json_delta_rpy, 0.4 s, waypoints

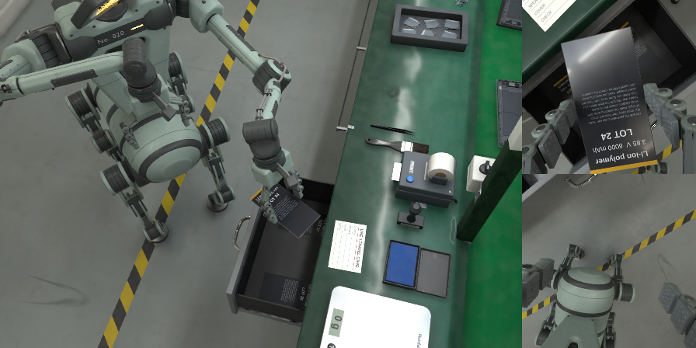R 480 -40 428, 0 0 -100, 0 -100 0, 116. L 719 154 281, 26 8 -96, 30 -95 0, 81. Camera 1263 -159 1370, -50 23 -83, 49 87 -5

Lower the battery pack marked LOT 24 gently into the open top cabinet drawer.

{"left": {"position": {"x": -0.8, "y": -1.6, "z": -17.7}, "rotation": {"roll": -0.1, "pitch": -0.2, "yaw": 16.6}, "grip": 0.61}}
